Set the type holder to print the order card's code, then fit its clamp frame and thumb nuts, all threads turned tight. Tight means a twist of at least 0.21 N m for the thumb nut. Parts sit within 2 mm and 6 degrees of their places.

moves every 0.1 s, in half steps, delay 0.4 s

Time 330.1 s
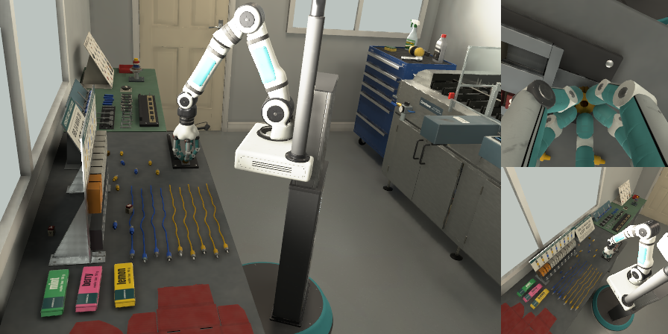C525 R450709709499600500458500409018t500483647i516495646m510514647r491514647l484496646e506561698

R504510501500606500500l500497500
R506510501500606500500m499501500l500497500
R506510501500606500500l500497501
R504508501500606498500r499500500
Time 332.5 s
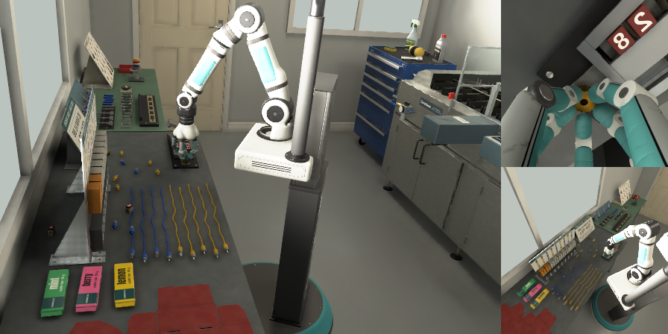C525 R450708710501600500600499506019t500483647i518495647m510514647r489514647l484493647e506561698

R502498500500396500500
R502500502500396500500
R502500502498396500500
R502498502498396500500
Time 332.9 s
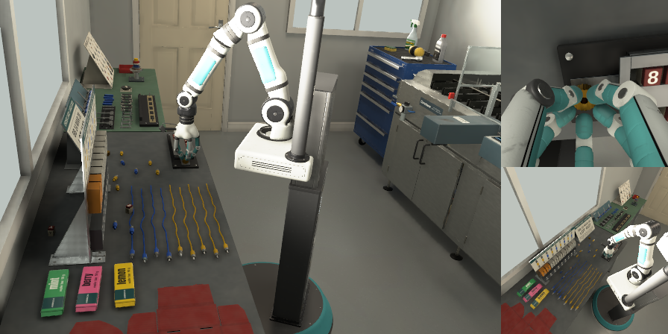C525 R451708710500600500566499575018t500483647i516495647m510514647r490514647l484494647e507561698

R502498502500396500500
R502498502500396500500
R502500500500396500500
R502500502500396500500
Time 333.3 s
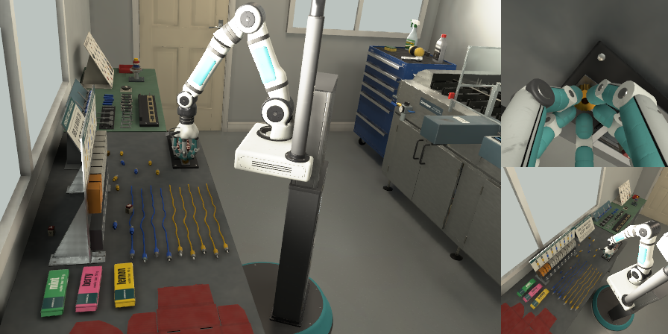C525 R451708710500600500494500600018t500483647i516495647m510514647r490514647l484495647e507561698

R502498502498396500500
R502498502498396500500
R502498502500396500500
R502500502500396500500
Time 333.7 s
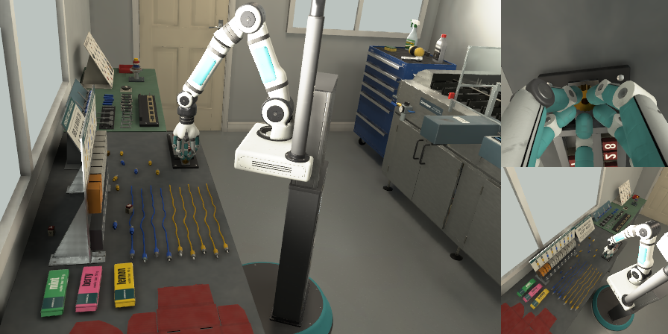C525 R451708710500600500426500567018t500483647i516495647m510514647r490514647l484495647e507561698

R502500500500396500500
R502498500500396500500
R502498502500396500500
R502498502500396500500
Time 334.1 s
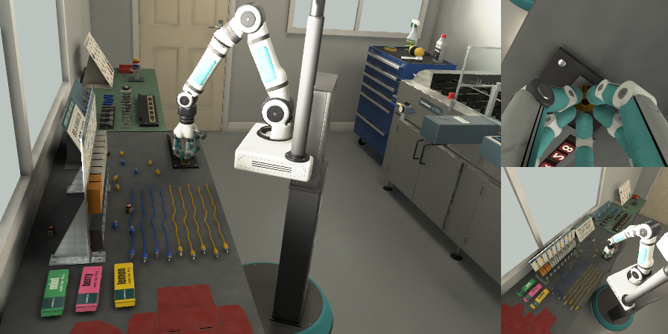C525 R451708710500600500400500496018t500483647i516495647m510514647r490514647l484495647e507561698

R502498502500396500500
R502498502500396500500
R502500502498396500500
R502500502498396500500
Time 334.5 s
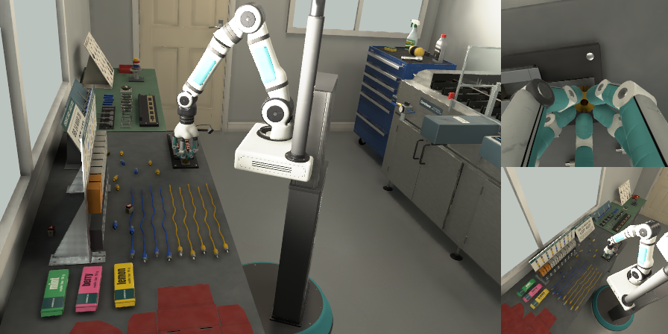C525 R451708710500600500432500427018t500483647i516495647m510514647r490514647l484495647e507561698

R502498502500396502500
R502498500500396502500
R502498500500396500500
R502498502500396500500
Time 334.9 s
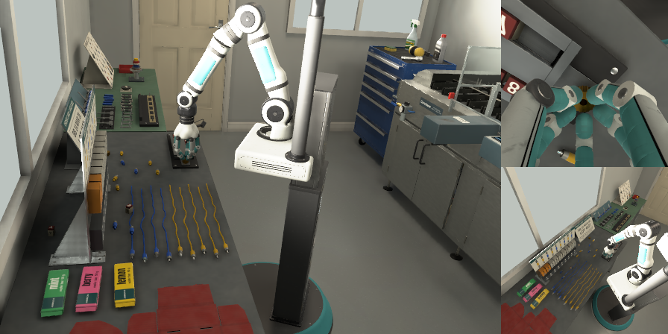C525 R451708710501600500503500400018t500483647i516495647m510514647r490514647l484495647e507561698

R502498502500408500500
R502500502500446500500
hold
hold
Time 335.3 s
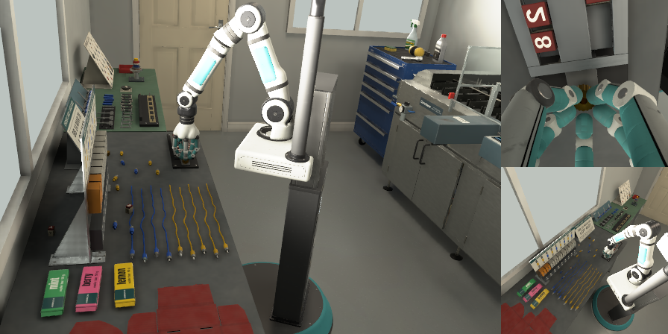C525 R451708709500600500573500431018t500483647i516495647m510514647r490514647l484495647e507561698

R502508502
R502516502500508500500
R502512502500544500500
R502510502500582500500
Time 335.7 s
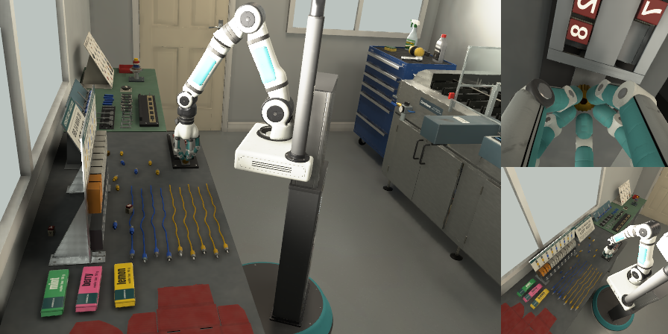C525 R451708710500600500591500459018t500483647i516495647m510514647r490514647l484495647e507561698

R502510502500602500500
R502510502500606500500m499501500l499498501
R504510501500606500500
R504510501500606498500r498499500
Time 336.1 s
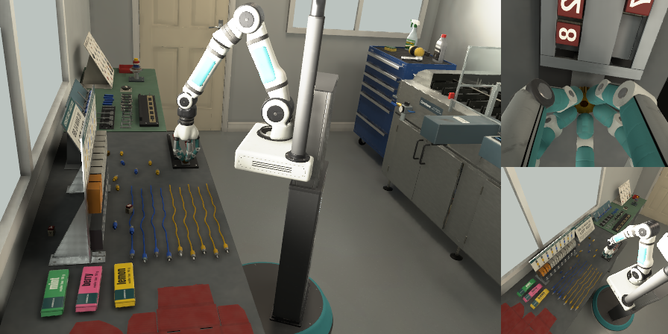C525 R450709709500600500585500447018t500483646i516495647m511513647r491514647l484496646e506561699

R504508501500606498500t500499501
R504508501500606498500m499501500l499497501
R504510501500606500500l499497502
R505510503500606500500m499501500
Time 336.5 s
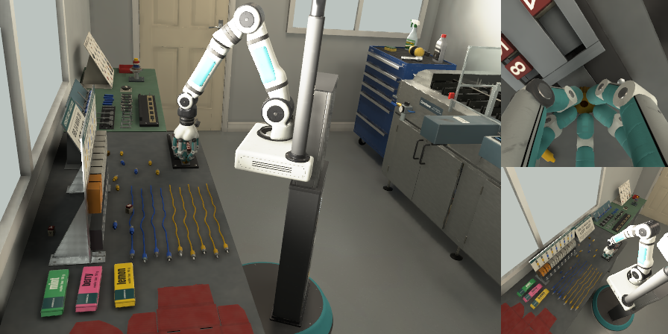C525 R450709709499600500516500401018t500483646i516495646m511514647r491514647l484496646e506561699

R505508503500606498500
R504510501498606498500
R504510501498606500500i500499501
R504510501500606500500l498496502
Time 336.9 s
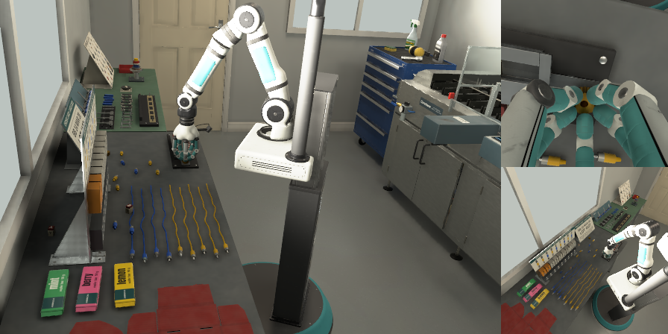C525 R450709709499600500450500413018t500483646i516495646m510514647r490514646l484496646e506561699

R504510501500606498500i499499500m498500500
R504510501498606498500
R504510501498606500500m499499500r501500500l498495502
R504510501500606500500
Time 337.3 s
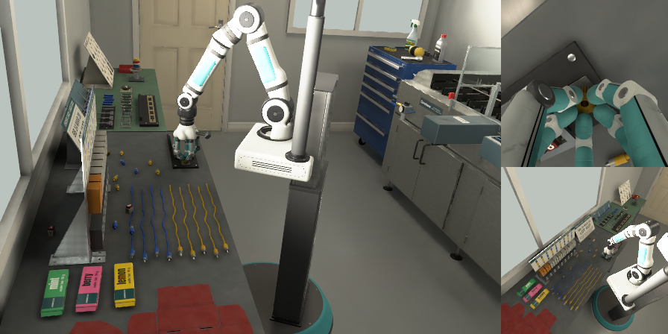C525 R450709710499600500404499474018t500483647i517495647m510514647r489513646l485496646e506561699

R504510499500606500500
R504510499500606500500l497495502
R504510501498606500500
R504510499498606500500
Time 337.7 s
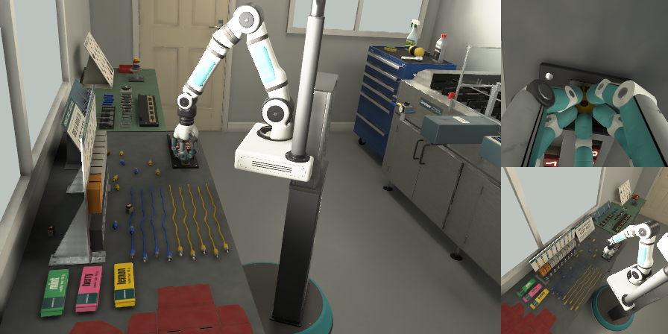C525 R450709710500600500418500557018t500483647i516495647m510514647r489513646l485496646e506561699

R504510499500606500500t500499500r501501500
R504510499500606500500l497495503
R504510499500606500500
R504510499500606500500l497494503
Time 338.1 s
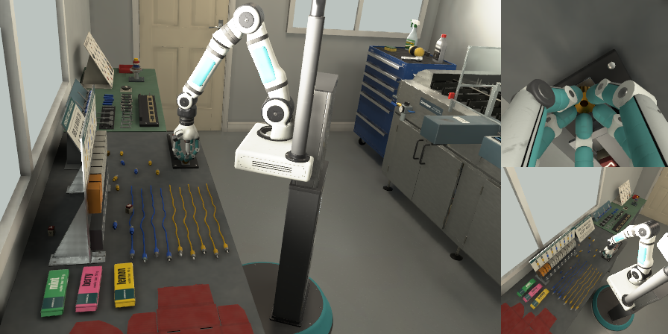C525 R450709710500600500482500598018t500483647i516494647m510514647r490513646l484495646e506562699

R502510500500606500500t500499501
R502510500500606500500i499500500l496494503
R502510502500606500500
R502508502500598500500
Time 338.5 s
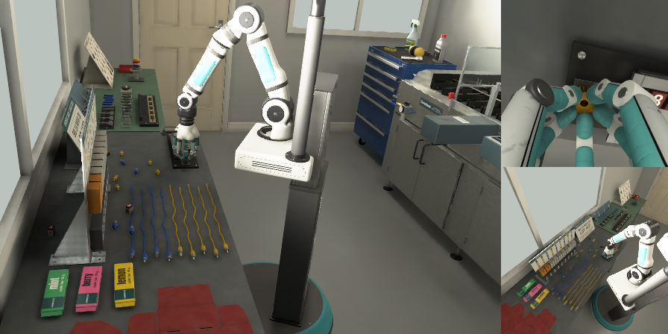C525 R450709710500600500548500588018t500483646i516494647m510514647r490514646l484495646e506561699

R502500502500560500500
R502492502500512500500
R502492500500456500500l498499501
R502494500500416500500t500501499m501500500l502503498
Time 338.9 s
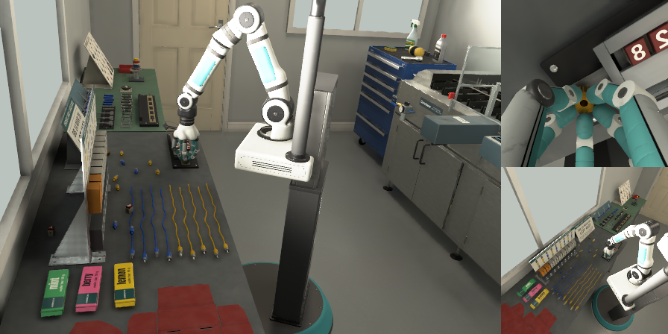C525 R451709710500600500598500520018t500482647i516494647m510514647r490514646l484495646e506561699

R502498502500400500500l503505498
R502498502500396500500i501500500
R502498502500396500500
R502498502500396500500
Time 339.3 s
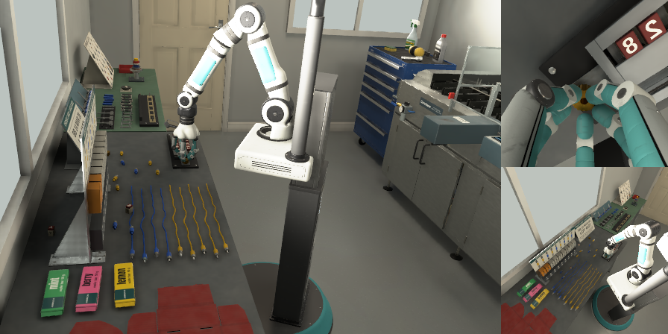C525 R451708709500600500596500526019t500482647i516494647m509513647r491514646l481490649e507561699

R502500502500396500500
R502500502500396500500
R502498502500396500500
R502498502498396500500
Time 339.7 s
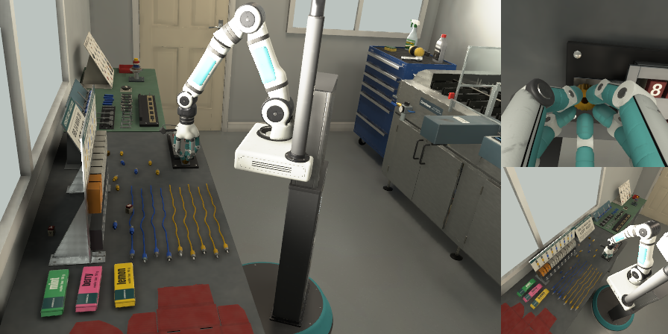C525 R451708710500600500551500586018t500483646i516494647m510513647r491514646l484495647e507561698

R502498500498396500500
R500500502500396500500
R502500502500396500500
R502498502500398500500
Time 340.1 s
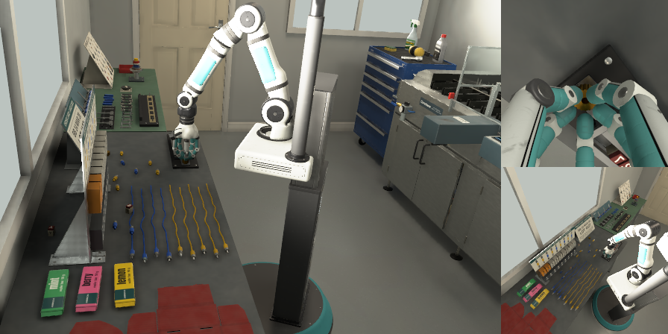C525 R451708710500600500475500597018t500483646i516494647m510513647r491514646l484495647e507561698

R502498502500398500500
R502498500500396500500
R502500500500396500500
R502500502500396500500
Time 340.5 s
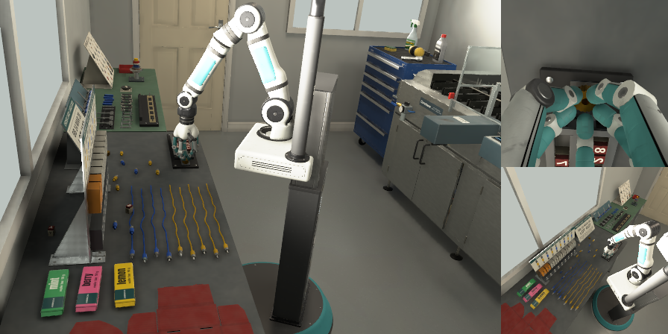C525 R451708710500600500420500560018t500483646i516494647m510513647r491514646l484495647e507561698

R502498502498396500500
R502498502498396500500
R502498502500396500500
R502498502500396500500
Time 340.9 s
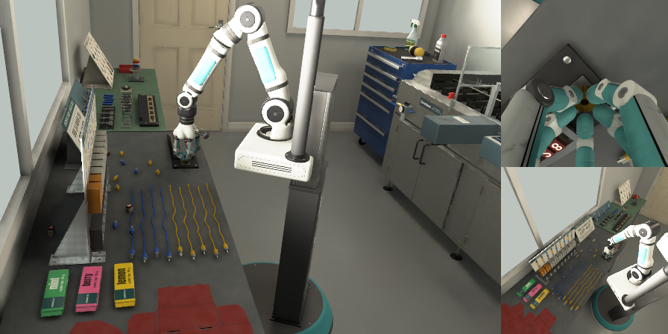C525 R451708709500600500403500477018t500483646i516494647m510513647r491514646l484495647e507561698

R502498502500396500500
R502500502500396502500
R502500500500396502500
R502498500500396500500
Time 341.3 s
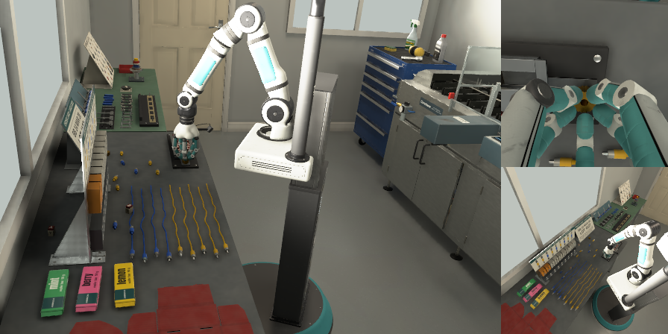C525 R451708710500600500447500415018t500483646i516494647m510513647r491514646l484495647e507561699

R502498502500396500500
R502498502500396500500
R502498502500396500500
R502498502500410500500
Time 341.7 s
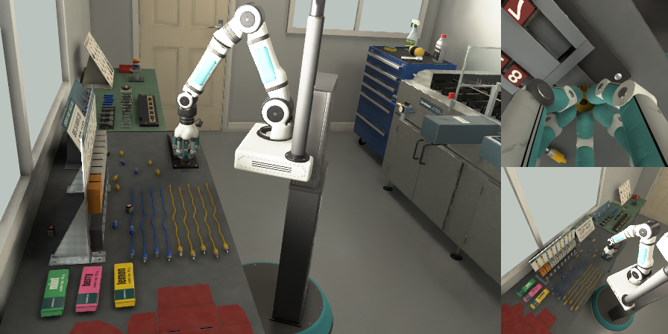C525 R451708709500600500522500402018t500483646i516494647m510513647r491514646l484495647e507561698

R502500502500448500500
hold
hold
R502508502
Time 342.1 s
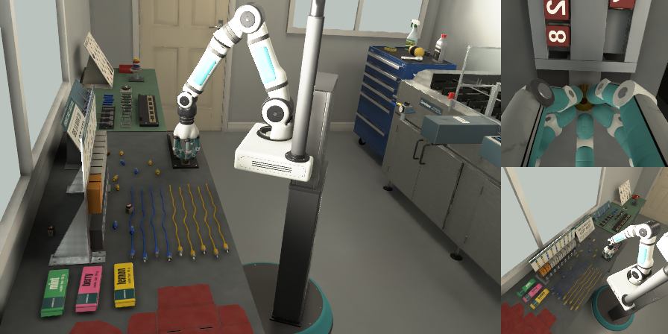C525 R451708710500600500583500445018t500483646i516494647m510513647r491514646l484495647e507561698

R502516502500508500500
R502512502500544500500
R504510501500582500500
R504510501500600500500i499501500r498499501
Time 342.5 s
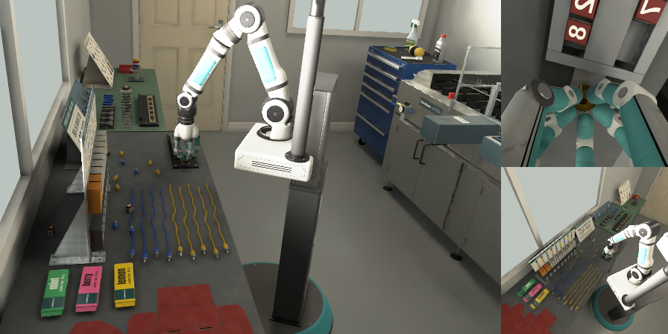C525 R451708710500600500590500457018t500483646i516494647m510513647r491514646l484495647e507561698

R504510501500606500500m499501500l499498501
R504510501500606498500t500500501
R504510501500606498500r497499501l498498501
R504510501500606498500m499501500
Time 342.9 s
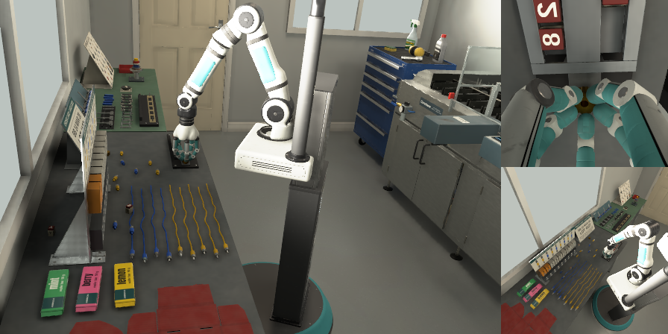C525 R450709709500600500573500432018t500483646i517494647m511513647r492515646l485496646e505561699

R504510501500606500500
R505510503500606500500t500499500m499501500
R504510501500606498500r497499500l498498502
R504510501500606498500
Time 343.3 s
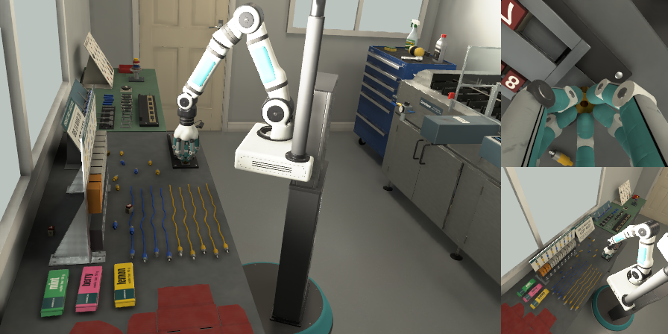C525 R450709709500600500495500400018t500483647i516494647m510513646r491514647l484495646e506561699

R504510501500606498500
R504510501498606500500l498497502
R504510501498606500500i500501499
R504510501498606498500
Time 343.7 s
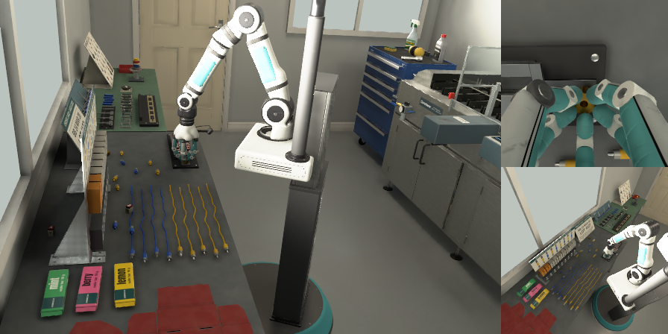C525 R450709709500600500426500432018t500483647i516495647m510514646r490514646l484495646e506561699

R504510501500604498500r500500501
R504510501500604500500i499500500l497497503
R504510501498606500500l497496503
R504510501498606500500m499500500r501500500
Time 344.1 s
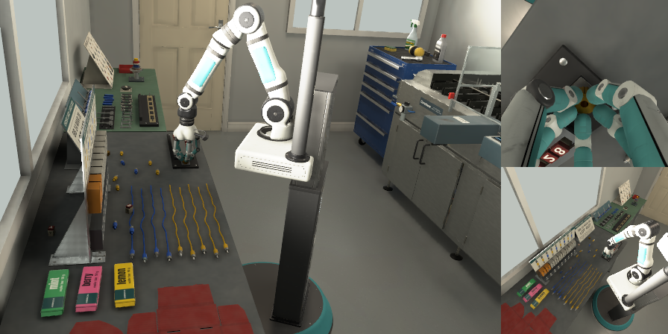C525 R450709710499600500400499494019t500483646i516495647m510514646r488513646l484495646e506561699

R504510501500606500500l496496503
R504510499500606500500r501501500
R504510499498606500500
R502510502498606500500i498501500m499499501r501501500
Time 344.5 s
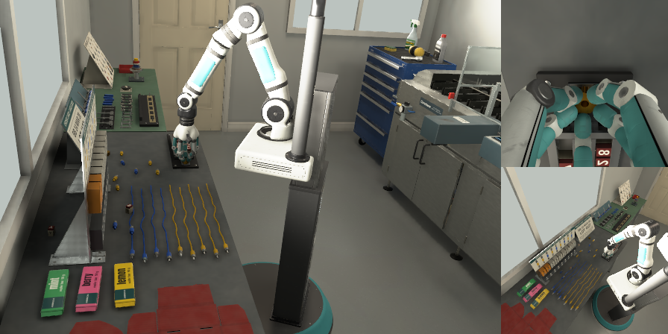C525 R450709710500600500424499565019t500483646i517495647m510514646r488513647l485496646e505562699

R502510502500606500500l495495504
R502510502500606500500i498501499m499499500
R504510499500606500500r501501500
R504510499500606500500
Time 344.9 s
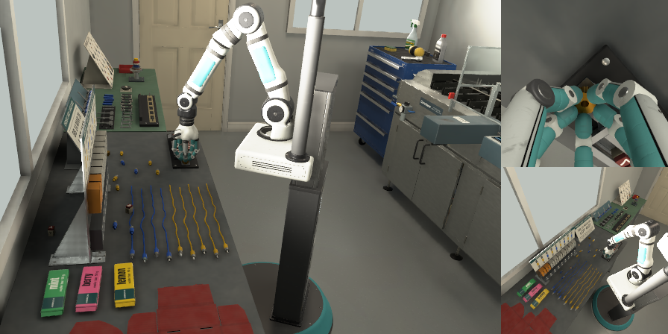C525 R450709710500600500502500600019t500483647i517495647m510514647r489513647l485496646e505562699

R502510502500606500500l494495503
R502510502500606500500
R502508502500596500500
R502500502502558500500
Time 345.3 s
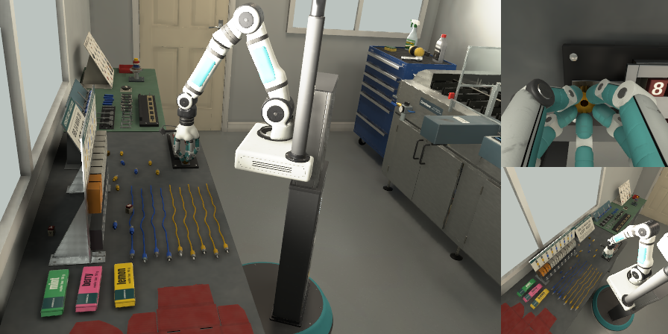C525 R450709710500600500564500576018t500483647i516494647m510513647r490514647l485495646e505562699

R502492502r500500499
R502492500500504500500m500501499l497498501
Ri501500501m501501500l503503499
Rl504504498
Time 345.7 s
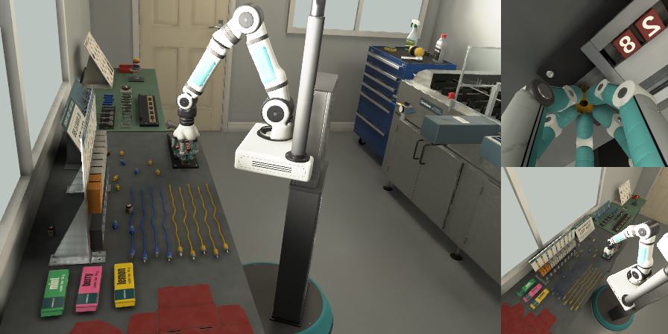C525 R451709710500600499599500512018t500483647i516495646m510513647r490514647l484495646e505562699

hold
R500494502500498500500t500498500i502499500m501502500r499502501l500501498
R496478503500492500500t500495500i505498500m503504500r497504501l496499499
R489462504500478500500t500492500i509497500m505507500r495507501l492497500
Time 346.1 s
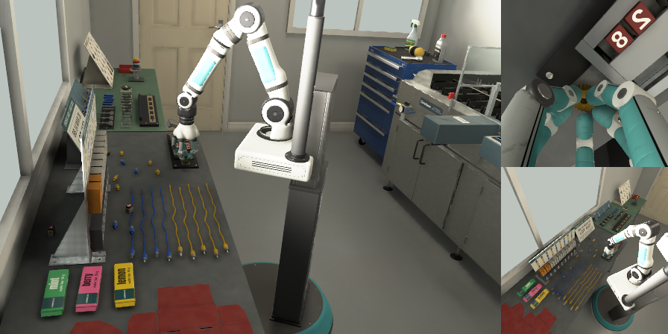C525 R451708709500600500600500503018t500483647i515495646m509514646r490514646l480491649e506561699

R470458505500452500500t500490500i511496500m507509500r493509500l490497500
R453466508500428500500t500492500l492497500
R445482510500416500500
R443494510500410500500l497499500
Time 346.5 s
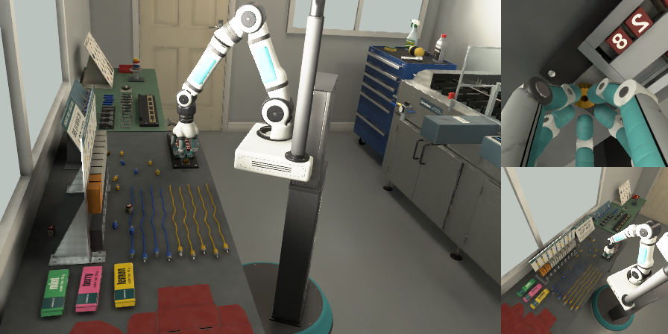C525 R450705710500600500600500508024t500480647i518494647m511516646r489516647l481494646e508561698

R443498508498408500500i501500500
R443498508498410500500
R443500510500410502500
R443500510500410502500
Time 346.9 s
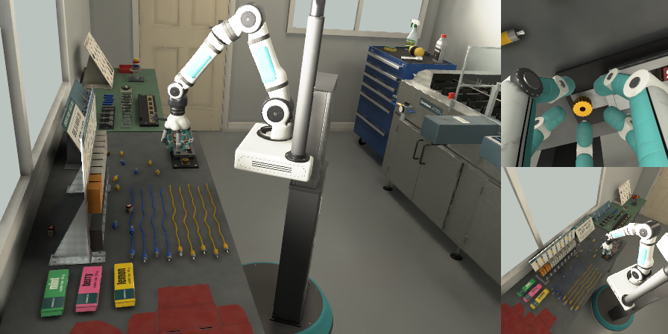C525 R441700711500600500586499551042t500471647i527491647m517523646r483523647l473491647e507561698

R443498508500410500500
R443498508500408500500
R443498510498408500500
R445498510498410502500
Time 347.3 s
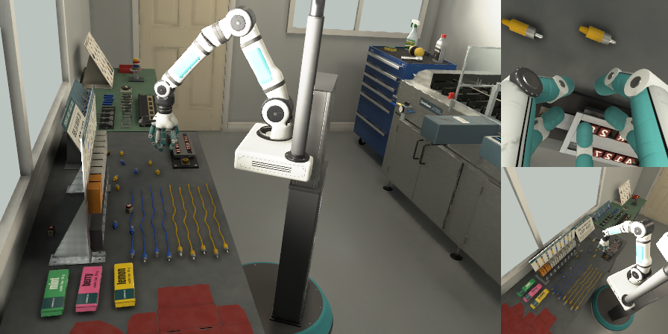C525 R426700713500600500527500596044t500470647i528491647m518524646r482524647l472491647e499565700

R443498510500410502500
R443498510500408500500
R443500510500408500500
R445500510500410502500
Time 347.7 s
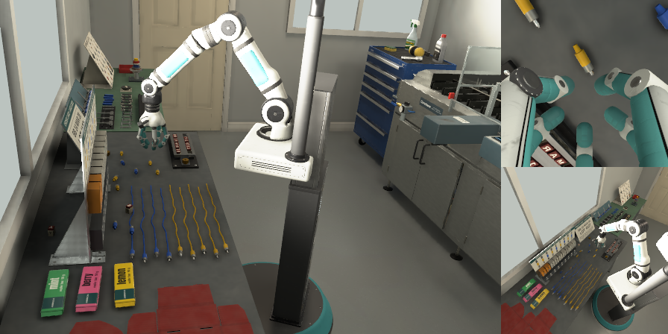C525 R413700715501600500460500592044t500470647i528491647m518524646r482524647l472491647e490570701

R445498508498410502500
R443496508498410500500
R443498510500410500500
R443500510500408502500
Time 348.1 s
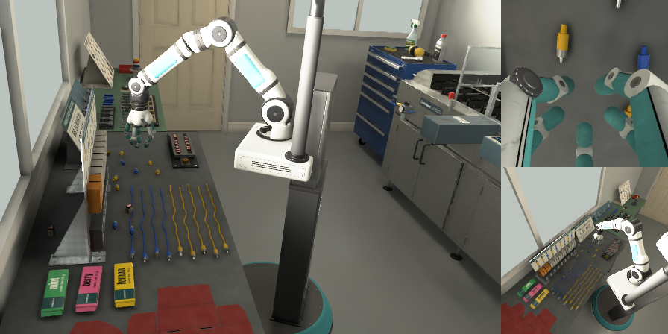C525 R402700717501600500415500553044t500470647i528491647m518524646r482524647l471491647e483576702

R443498510500408502500
R443498510500410502500
R443498510500410500500
R445502510500410500500
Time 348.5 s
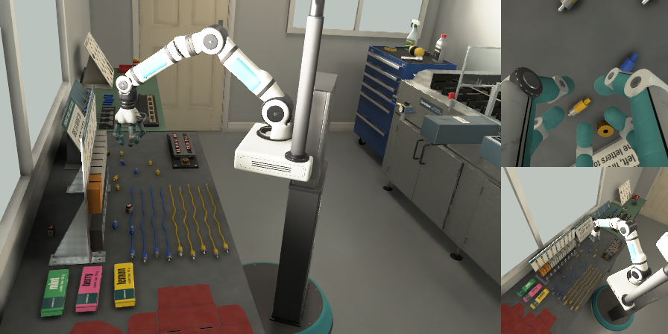C525 R389700718501600500401501488044t500470647i528491647m518524646r482524647l471491647e475584703

R445516508500410502500
R448532507500418502500
R465540506500440502500
R481538505500466502500
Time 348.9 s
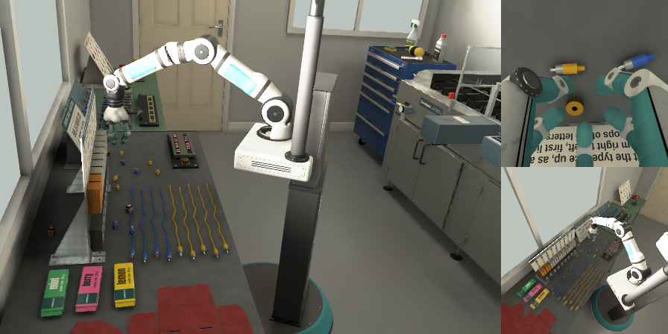C525 R374700721501600500437500422044t500470647i528491647m518524646r482524647l471491647e467594705

R494522503500486502500
R500506502500496500500
hold
hold
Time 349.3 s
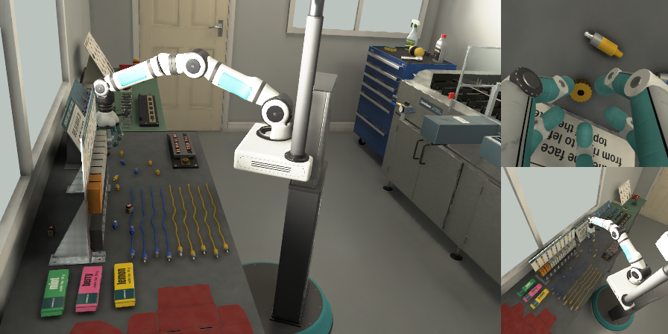C525 R365706722501600500481500402044t500470647i528491647m518524646r482524647l471491647e460608705

R502512502t500503500i498501500m499499500r501498500l502501500
R502526502498500502500t500505500i494502500m497496500r503495500l505502500
R504530501t500505500i495502500m495493500r505493500l508503500
R504522501t500505500i495502500m497496500r503496500l505502500
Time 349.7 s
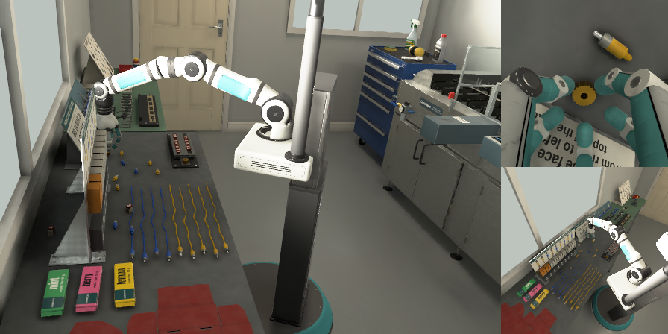C525 R364709722501600500488500401044t500470647i528491647m518524646r482524647l471491647e458611706

R502512502t500505500i495502500m497496500r503496500l505502500
R502502502500500500500t500502499i497501499m499498499r502498499l502501499
Rt500505498i493502497m496494497r505494497l507502497
Rt500502500i498500500m499498500r502498500l503501500
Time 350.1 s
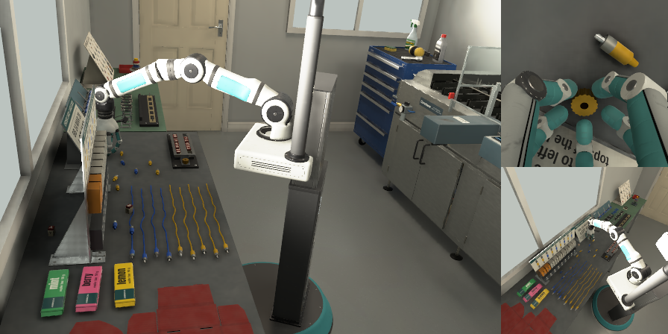C525 R364714722500600500488500401034t500475647i524492647m515520647r485520647l476492647e458613706

Rt500502499i498501499m499499499r501498499l502500499
R502494502t500504498i493502497m496496497r504495497l506502497
R505478503t500507497i490503495m494492495r506491495l510503495
R510458510500498500500t500506497r506492495l509503495
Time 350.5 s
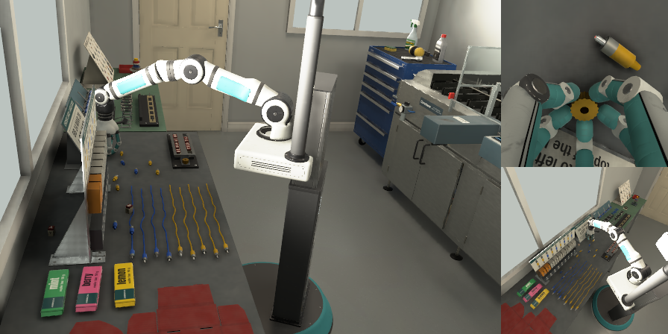C525 R364715722500600500488500401025t500479646i519494646m512516645r488517646l481494646e458614706

R534438533500490500500
R559430557500482500500t500506497m495494497
R578448575500476500500
R588478586500474500500l508502496
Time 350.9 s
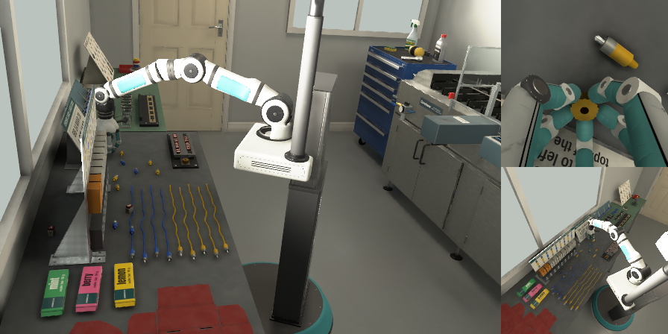C525 R364713722500600500488500401024t500480646i519494646m512516645r488516646l482494646e458613706

R593496589500472498500
R591498589500472498500
R591498589500472500500
R593496589500472500500
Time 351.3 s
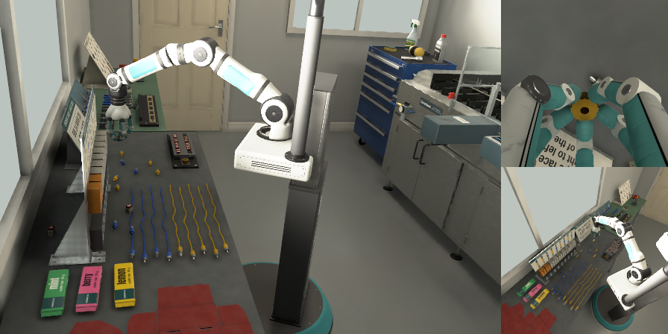C525 R378701735500600500502500400023t500480646i519494646m512516645r489516646l482494645e466598710

R593496589500472500500
R591498587502472500500
R591498587502472498500
R591500587500472498500
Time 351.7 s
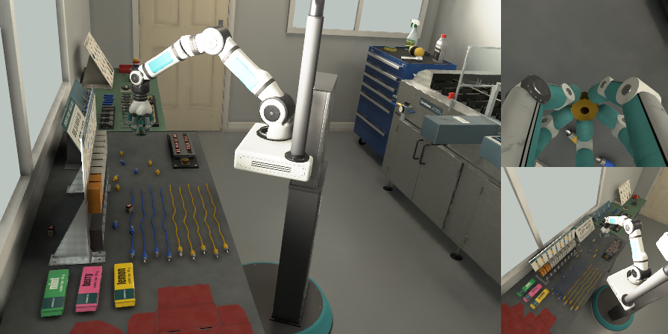C525 R397701754499600499523500403023t500480646i519494646m512516645r489516646l482494645e477587718

R588508586500474500500
R581516579502476500500
R558526555502482500500
R534534529500490500500
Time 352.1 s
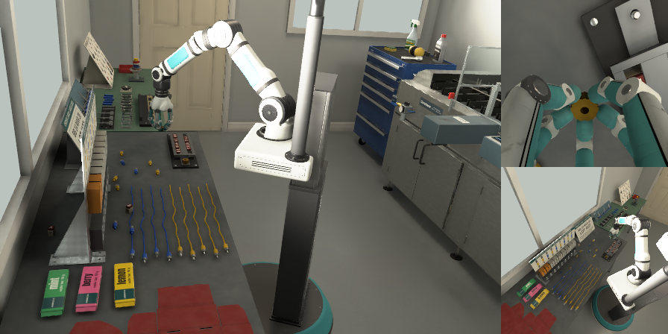C525 R417701774500600500543500410023t500480646i519494646m512516645r489516646l482494645e486581726

R512522510
R502506502
hold
hold
